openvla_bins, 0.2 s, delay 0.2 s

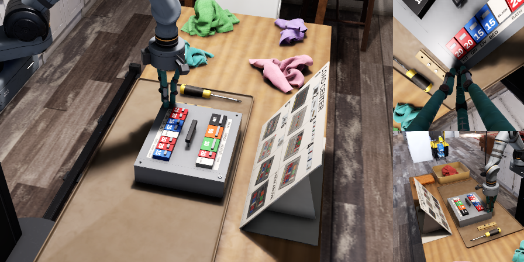R -86 -92 1517, -2 76 65, -23 63 -75, 16. Base. Camera 1837, 3 -76 -65

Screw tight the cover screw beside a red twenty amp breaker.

128 128 128 128 128 128 15 128 128 128
